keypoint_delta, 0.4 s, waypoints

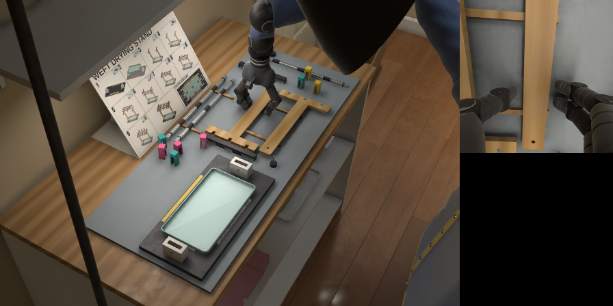R 95 1286 1485, 0 100 0, -86 -1 51, 56, tips 0 -40 176, 15 38 178, -15 38 178. Base. Camera 1318, 0 71 70, 100 0 0

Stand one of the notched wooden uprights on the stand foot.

R500501500486499508512499492t500511499i500491500m500491500 B500500500
